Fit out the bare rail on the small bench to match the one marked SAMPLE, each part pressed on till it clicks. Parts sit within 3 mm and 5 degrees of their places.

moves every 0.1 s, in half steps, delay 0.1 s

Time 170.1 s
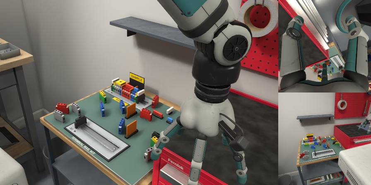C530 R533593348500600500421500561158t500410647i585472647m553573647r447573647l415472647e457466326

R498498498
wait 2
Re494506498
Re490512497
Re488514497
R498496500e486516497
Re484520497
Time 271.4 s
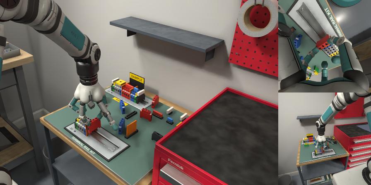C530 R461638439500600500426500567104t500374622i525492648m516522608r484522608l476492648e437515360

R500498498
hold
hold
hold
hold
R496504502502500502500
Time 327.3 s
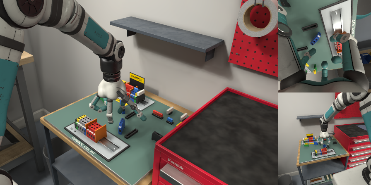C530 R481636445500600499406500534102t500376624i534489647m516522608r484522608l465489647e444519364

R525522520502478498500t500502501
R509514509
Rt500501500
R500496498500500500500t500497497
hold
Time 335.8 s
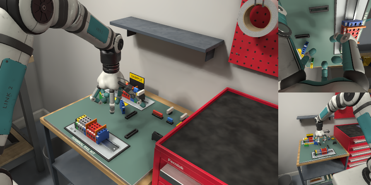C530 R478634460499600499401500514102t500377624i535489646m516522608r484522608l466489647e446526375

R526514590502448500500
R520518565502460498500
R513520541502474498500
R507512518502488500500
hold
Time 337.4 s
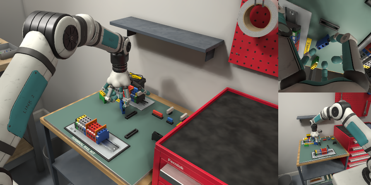C530 R484645481500600500404500472103t500375622i535489646m516522608r484522608l466489647e451545392

R500498496
Rt500499499i496501501l504501501
Rt500501501
Rt500503502i496501501
Rt500501501i496501501l504501501
Rt500498498i496501500l504502500
Rt500497497i495502500l505502500
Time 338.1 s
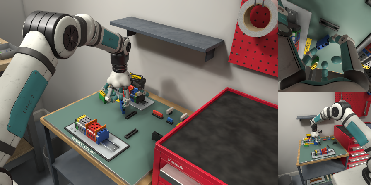C530 R484645481500600500404500472101t500379626i530490648m516522608r484522608l470490648e451544392

Rt500498498i494502499l506502499
Ri494502499l506502499
Ri494502498l507502498
Rt500501501i493502498l507502498
Ri492501497l509501497
Ri491500497l510500496
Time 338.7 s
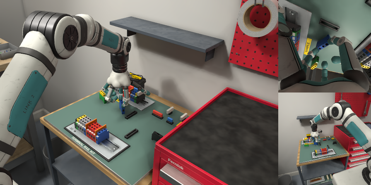C530 R484645481500600500404500472103t500375622i525493648m516522608r484522608l475493648e451544392

Rt500499499i490499496
R500492496l510499496
R499472490500504500500i490499496l510499496
R497450478500510500500
R492440445500528500500
R486442413500546500500
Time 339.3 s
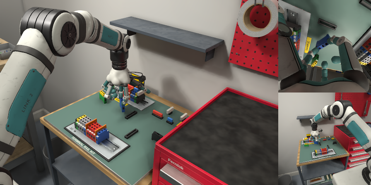C530 R483640479500600500403500475104t500374622i525491648m516522608r484522608l476491648e450541389

R481452391500556500500
R482462383500560500500
R480468380498562500500
R480468380498562502500
R480472378500564502500
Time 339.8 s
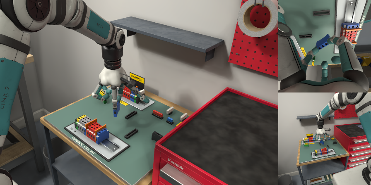C530 R478627449500600500405500530104t500374622i525491648m516522608r484522608l476491648e443517362

R480482384500562500500
R480522416498546500500
R481562453498528502500
R485574483498514502500
R492558497
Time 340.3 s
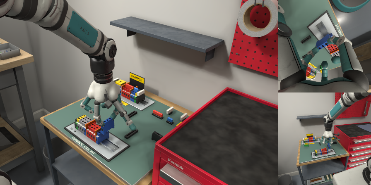C530 R474631428500600501424500565104t500374621i525491648m516522608r484522608l476491648e439512351

R496530502
hold
hold
hold
hold
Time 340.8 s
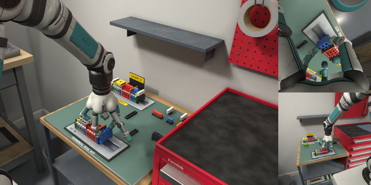C530 R473639428500600500426500567104t500374622i525491648m516522608r484522608l476491648e440514355

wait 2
R496504502
R493512508502502502500
R496514506
R498514500
R500514498
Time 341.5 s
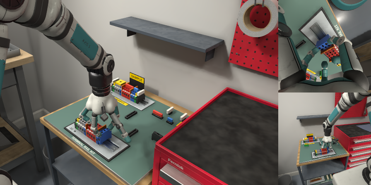C530 R472641430499600501426499568104t500374621i525491648m516522608r484522608l476491648e441514357

R500514498
R500516498
R500522496i494500498
R500528496l506500498
R500530496
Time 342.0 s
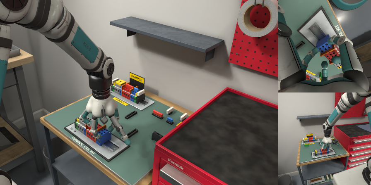C530 R472644430499600501426499568104t500374621i526491647m516522608r484522608l476492647e441515358

R500518496
R500502498
R500490498i496500500
R500482496
R502474494
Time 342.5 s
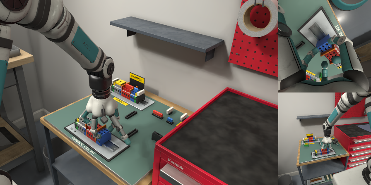C530 R472643430499600500426499568104t500374621i526491647m516522608r484522608l476491647e441515358

R505470492
R505480492
hold
hold
R500498498
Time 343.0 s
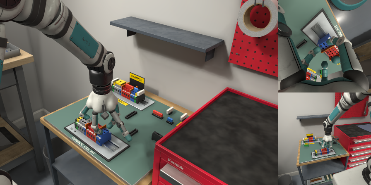C530 R472639429499600501426499567104t500374621i522492646m516522608r484522608l482491645e440514355

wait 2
Ri504500499l495501500
hold
Ri504499500
Ri506498501l495499500
Ri506498501l495499500
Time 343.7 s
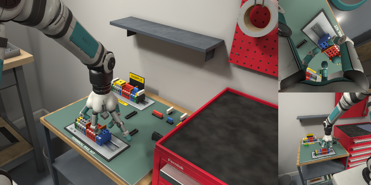C530 R472639429499600501426499567104t500374621i526491645m516522608r484522608l477492645e440514355

Ri506498501l495498501
Ri506498501l494498501
Ri504499500l494498501
Rl494498501
Rl495499501
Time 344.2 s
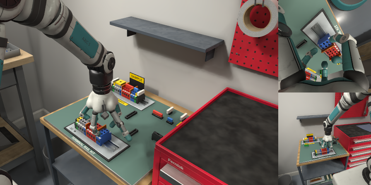C530 R472639429499600501426499567104t500374621i534489647m516522608r484522608l470490646e440514355

Rl497499500
hold
R500496500500498500500t500503503
R499482512500492500500
R496466528500484498500
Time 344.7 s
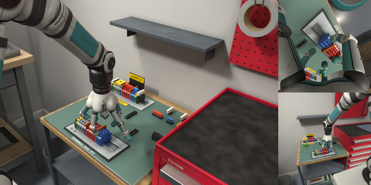C530 R472638429499600500425499567103t500376623i535489646m516522608r484522608l466489646e440514355

R490460555502470498500
R487462581502456498500t500499499
R483474599500448496500
R483484605500444496500
R483494605502442496500
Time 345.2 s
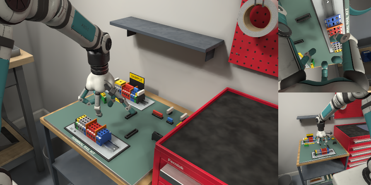C530 R469630449501600501407501536102t500377624i535489646m516522608r484522608l465489646e440517362

R483496605502442496500
R483498607502444496500
R483500607500444496500
R483508605500444496500
R483516603500444496500
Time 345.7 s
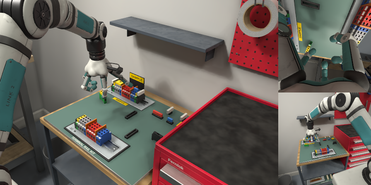C530 R464630478504600502401504484102t500377624i535489646m516522608r484522608l465489646e440530382

R486526593502450496500
R489534577502458496500
R492536554502470498500
R494532532502482498500
R497518512502492498500
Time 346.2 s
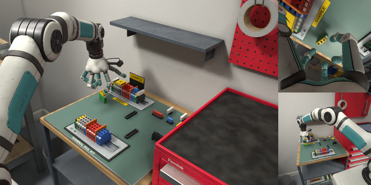C530 R460638499506600503415506448102t500377624i535489646m516522608r484522608l465489646e440550399

hold
hold
hold
hold
R502506498t500497497
R502516496
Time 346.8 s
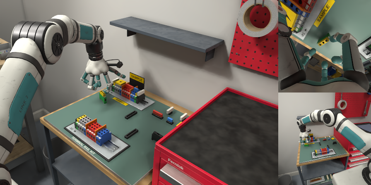C530 R460640500506600504416507446102t500376624i535489646m516522608r484522608l465489646e439552400

R502522496t500499499
R502520496
hold
R500502498
hold
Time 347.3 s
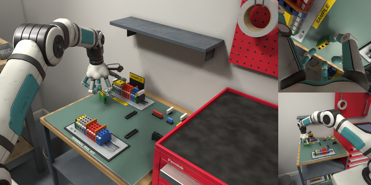C530 R461645500506600504416507446104t500375622i535489646m516522608r484522608l465489646e440554401

hold
Ri496501501l504501501
hold
R500496496i496501501l504501501
Ri496501501l504502501
Ri496501501l504502501
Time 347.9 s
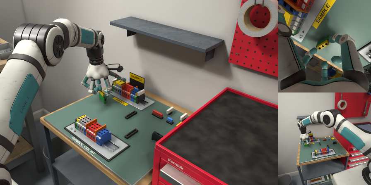C530 R461645500506600504416507446103t500375622i531490648m516522608r484522608l469490648e440554401

Ri495502500l505502500
Ri494502499l506502499
Ri493502498l507502498
Ri494502498l506502498
Ri493502498l508502498
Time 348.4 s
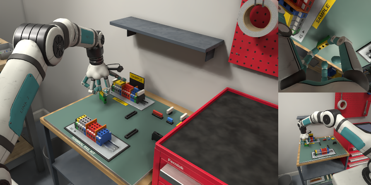C530 R461645500506600504416507446103t500375622i525492648m516522608r484522608l475493648e440554401

Ri492502498l508501497
Ri492501497l509500496
R500494496500502500500i490500496l510499496
R503476484500508502500i490499496
R506458466500516502500l510499496
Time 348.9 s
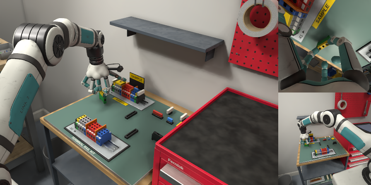C530 R461644500506600504415507447103t500375622i525493648m516522608r484522608l476492648e440554401

R515450433500530500500
R521452403500544500500
R524454385500554502500
R524458381500558502500
R524462381498558502500
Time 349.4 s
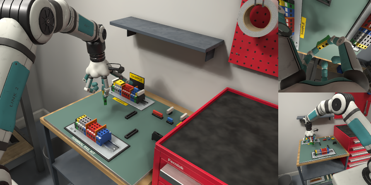C530 R466632475506600502401506486103t500375622i525492648m516522608r484522608l476491648e440530382

R524462381498556502500
R524460383498556500500
R526460381498558500500
R526460381498558500500
R524464383498556500500
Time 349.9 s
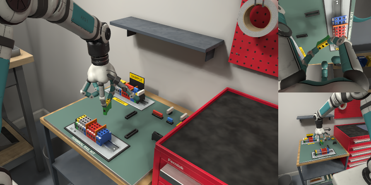C530 R472623447506600499406506533103t500375622i525492648m516522608r484522608l476491648e439517363

R521486391496554500500
R517516403496550500500
R508558442498532500500
R497586482
R494582502
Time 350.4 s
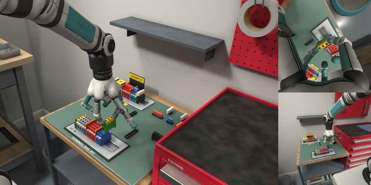C530 R476631425505600496426506567103t500375622i525492648m516522608r484522608l476491648e438512351

R494560504
R498530502500500498500
hold
hold
hold
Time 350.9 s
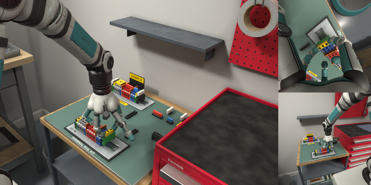C530 R475639426506600495426507567103t500375622i525492648m516522608r484522608l476491648e440514355

hold
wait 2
R496504502500498504500
R492512505500496506500
R494514504
R498514500502500502500
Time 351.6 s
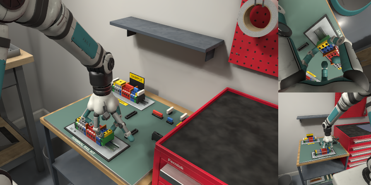C530 R474641427503600495425506565103t500375622i525492648m516522608r484522608l476491648e440514357

R500512498
R500514498
R500516498
R500522496
R500530496l506500498
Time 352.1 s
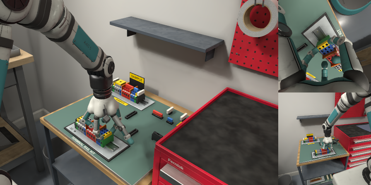C530 R474643428503600496425505566103t500375622i526492647m516522608r484522608l476491646e441515359

R500532496
R500516496
R500500496
R500490498
R500482496i494500498l505500499
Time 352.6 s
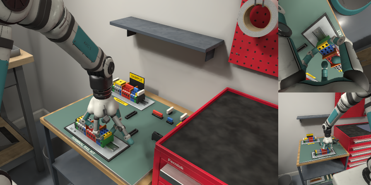C530 R474643428503600495425505566103t500375622i525492647m516522608r484522608l475491647e441515358

R504474494
R507468492
R504480494t500499499
R502492496
hold
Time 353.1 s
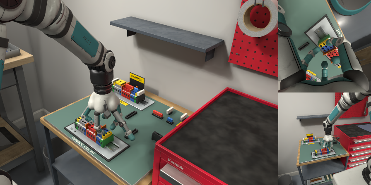C530 R474638427502600496425505566104t500374622i519492645m516522608r484522608l480491646e440514356

Rt500501501
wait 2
Rt500499500i504500500l495501500
hold
Ri505500500
Rt500501501i505499500l495499500
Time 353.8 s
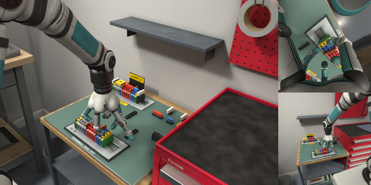C530 R475638427502600496425505566103t500375623i523492645m516522608r484522608l476492646e440514356

Rt500502502i506499501l495498500
Ri506498501l495498501
Rt500499499i506498501l494498501
Rt500497497i506498501l494498501
Ri505498501
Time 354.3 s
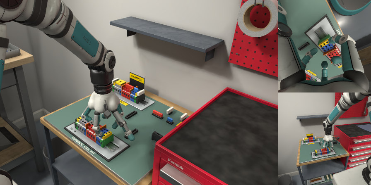C530 R475638427502600496425505566103t500376624i530490646m516522608r484522608l469490646e440514356

Rt500500499l497499500
Rt500501501
Rt500499500
R502498498500502500500t500499500
R518490499500516500500t500501501
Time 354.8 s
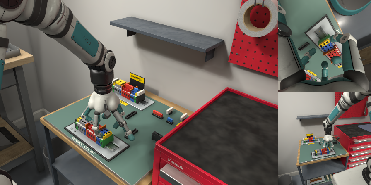C530 R475638427502600496425505566102t500377625i534489647m516522608r484522608l465489647e440514356

R538482501502536500500t500503502
R564486504504562498500t500502501
R586496508504580498500t500499499
R596502510504590498500
R598504511504594498500
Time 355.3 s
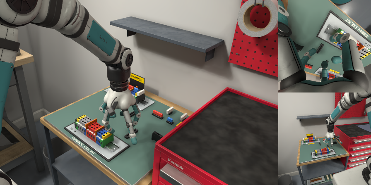C530 R490636429501600497466503594101t500378626i534489647m516522608r484522608l465489647e445516358

R598502509504594498500
R596504506504592498500
R592504508504588498500
R584508508502580500500
R564514504502562500500
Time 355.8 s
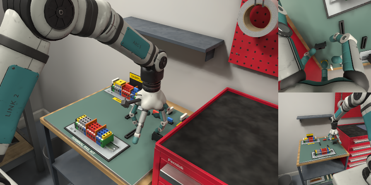C530 R515638432500600499547501588102t500377624i534489647m516522608r484522608l465489647e458523364

R542520503502542498500
R520512499502522498500
R506504498
hold
hold
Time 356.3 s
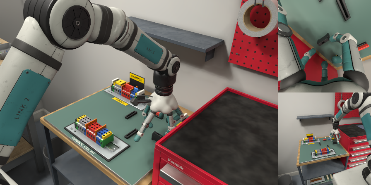C530 R523641433500600500569500572102t500377624i534489647m516522608r484522608l465489647e464528367

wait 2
R498506498t500497497
R498516498
R500522498t500498498
R500520498t500501501
R500512498
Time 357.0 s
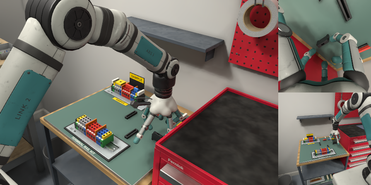C530 R523644433500600500569500572104t500374622i534489647m516522608r484522608l465489647e465529368

hold
Rt500499499
hold
Rt500499499i496502501l504501501
Rt500501501
Rl504501501
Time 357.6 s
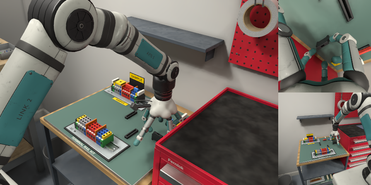C530 R523646433500600500569500572104t500374622i533489648m516522608r484522608l467489647e465529368

Ri494502500l505502500
Rt500499499i494502499l505502500
Ri494502499l506502499
Rt500499499i496501499l505502499
Rt500501501i494501499l507502498
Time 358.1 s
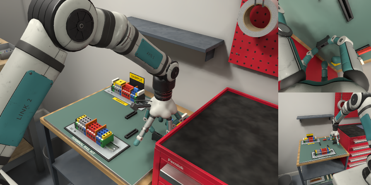C530 R523646433500600500569500572104t500374622i526492648m516522608r484522608l473492648e465529368

Ri492501498
Ri491501497l508501498
Rt500499499i491501496l508500497
Ri491501496l509500497
Ri490500496l510499496
R496496498500498500500
R486480495500488500500
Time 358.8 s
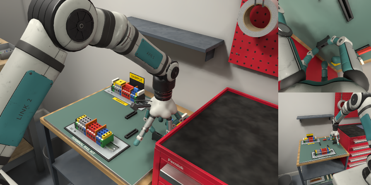C530 R523646433500600500569500572104t500374622i525492647m516522608r484522608l474492648e465529368

R470466492500470500500
R443466486500444500500
R421478483500420500500
R409486482500408500500
R407490480500406500500
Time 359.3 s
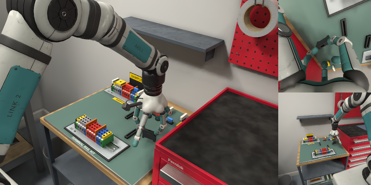C530 R512640431500600500536500593104t500374622i525492647m516522608r484522608l474491648e458523363

R407490480500406500500
R407490480498406502500
R411490480498410502500
R421494483500418502500
R439504488500436500500
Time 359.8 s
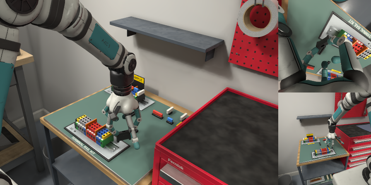C530 R487638426500600500453500588104t500374622i525492647m516522608r484522608l474491648e445515355

R456514493500458500500
R476512496500478502500
hold
hold
hold
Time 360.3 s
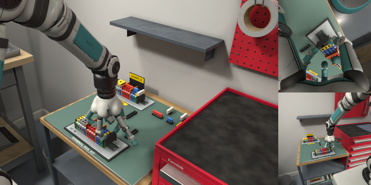C530 R477640424500600500425500566104t500374622i525492647m516522608r484522608l474491648e441513354

hold
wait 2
R496504500502498498500
R492510503504496498500
R492514501
R498514500
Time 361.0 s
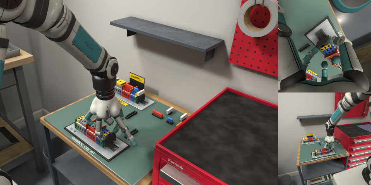C530 R476642425501600501424500565104t500374622i525492647m516522608r484522608l474491648e441513354

R500514498
R500514496
R500516496
R500520496i494500498
R500526498l507501498
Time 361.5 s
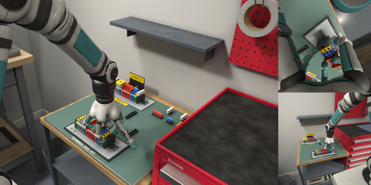C530 R476645425501600502424499565104t500374622i525492647m516522608r484522608l474491647e442514356

R500526498l507500498
R500514498i493500499
R500498498
R500486498
R500480496
